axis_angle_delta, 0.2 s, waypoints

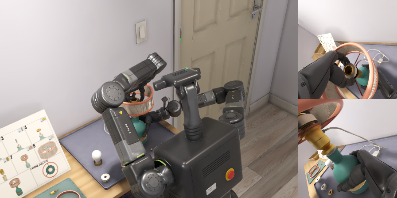R 486 -35 834, -24 91 -34, 97 26 1, 96, tips 15 -11 123, 21 104 124, 4 98 126, -13 99 122, -27 97 106. L 486 -40 1009, 0 0 -100, -64 -77 0, 48, tips 15 -12 124, 24 -75 126, 7 -75 126, -10 -40 66, -21 -39 59. Base. Camera -534 694 1910, 63 -51 -58, -65 -76 -3

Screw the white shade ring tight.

right position: 0.1 0.0 0.0; rotation: -0.23 0.97 -0.06 0.2; gripper: 8.2; thumb: -0.1 0.5 0.1; index: 0.0 -0.3 0.1; middle: 0.0 -0.6 0.0; ring: 0.0 -0.2 0.0; little: 0.0 0.1 -0.1
left position: 0.0 -0.1 0.0; rotation: 0.00 0.00 -1.00 24.0; gripper: 3.2; thumb: 0.0 -0.8 -0.1; index: 0.0 0.3 -0.1; middle: 0.0 0.4 -0.2; ring: 0.0 0.0 -0.1; little: 0.0 0.0 0.0
base: 0.0 0.0 0.0
